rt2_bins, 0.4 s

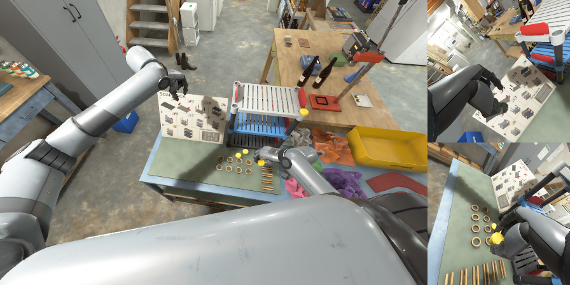R 364 -295 179, 0 0 -100, 80 60 1, 26, tips 16 24 123, 25 66 124, 6 67 124, -13 41 58. L 652 49 413, 2 1 -100, -80 60 -1, 19, tips 17 -22 124, 26 -71 125, 6 -44 75, -13 -40 66. Base. Head -10 59. Camera 117 -12 856, 51 -9 -86, -17 -99 0

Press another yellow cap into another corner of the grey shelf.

0 151 101 193 128 128 128 224 128 128 128 128 128 128 128 128 128 128 129 127 128 128 128 128 128 128 203 128 128 128 128 128 128 128 128 128 128 128 128 128 128 128 128 128
